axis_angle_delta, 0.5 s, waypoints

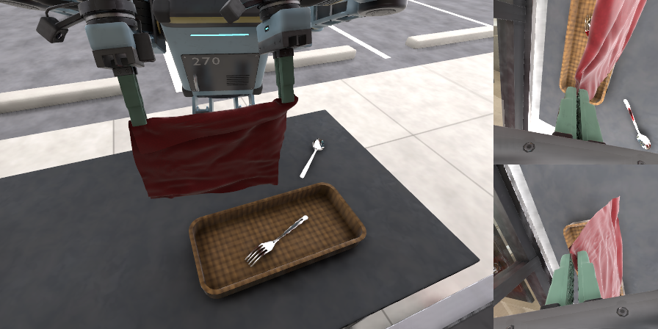R 631 -135 320, 43 10 -90, -88 -18 -44, 7. L 588 109 325, 44 11 -89, -88 -17 -45, 2. Base. Camera 969 -2 552, -69 8 -72, 9 100 2

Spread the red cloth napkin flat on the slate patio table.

right position: 0.3 -2.9 -3.3; rotation: -0.40 0.81 0.43 5.2; gripper: 0.5
left position: -1.5 -3.3 -3.4; rotation: -0.40 0.80 0.44 5.2; gripper: 0.0
base: 0.0 0.0 0.0
